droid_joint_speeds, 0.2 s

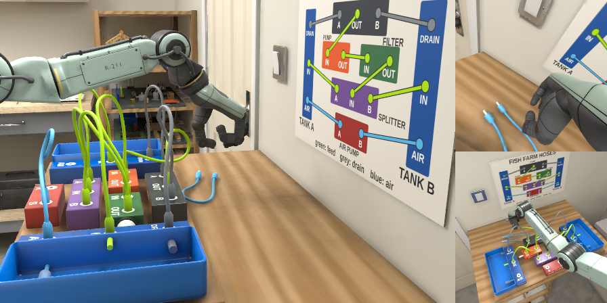R joints -14 52 51 1 -67 14, 859 220 95, -4 15 -99, 100 5 -3, 6, tips 22 38 128, 24 74 130, 8 53 89, -14 48 79. Torso joints 709. Base. Camera 635 -834 371, 22 94 -25, 97 -23 0

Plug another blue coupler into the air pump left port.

[-0.06, 0.25, -0.84, 0.13, 0.46, 0.44, 0.94, 0.000, 0.000, 0.000, 0.000, 0.000, 0.000, 0.000, 0.000, 0.000, 0.000, 0.000, 0.000, 0.000, 0.000, 0.000, 0.00]
